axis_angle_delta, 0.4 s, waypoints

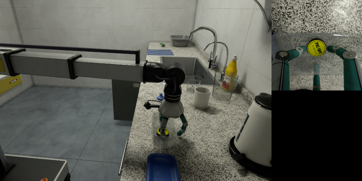R 973 -101 853, 0 0 -100, 50 86 0, 66, tips 0 -41 147, 36 21 147, -36 20 147. Camera 900 -681 1305, -10 90 -43, 99 11 0

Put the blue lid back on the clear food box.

position: -0.1 0.0 7.0; gripper: 6.6; thumb: 0.0 -0.1 0.0; index: 0.0 0.0 0.0; middle: 0.1 -0.1 0.0
